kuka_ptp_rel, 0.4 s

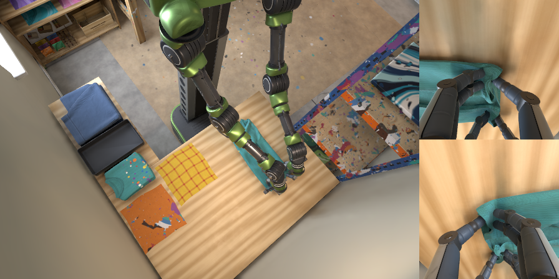R joints -17 33 45 -10 -38 -157, 688 -42 20, 0 8 -100, -100 -1 0, 11, tips 0 -14 146, 12 15 146, -12 13 147. L joints -15 27 55 -9 -42 -158, 670 69 19, 0 -8 -100, 100 1 0, 13, tips 0 15 146, 12 -16 146, -12 -16 146. Torso joints 705. Base. Camera 582 -506 1399, -21 22 -95, 55 83 7

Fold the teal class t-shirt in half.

R: PTP_REL {A1 -0.09, A2 -1.21, A3 2.12, A4 0.12, A5 -0.90, A6 -0.12}
R: GRIP(0.0)
R: SET_thumb({thumb_x 0.0, thumb_y 5.3, thumb_z 0.2})
R: SET_index({index_x 0.0, index_y -4.9, index_z 0.2})
R: SET_middle({middle_x 0.0, middle_y -6.1, middle_z 0.5})
L: PTP_REL {A1 -0.16, A2 -1.10, A3 1.93, A4 -0.01, A5 -0.84, A6 0.03}
L: GRIP(0.0)
L: SET_thumb({thumb_x 0.0, thumb_y -6.2, thumb_z -0.4})
L: SET_index({index_x 0.0, index_y 4.5, index_z -0.9})
L: SET_middle({middle_x 0.0, middle_y 4.3, middle_z -0.1})
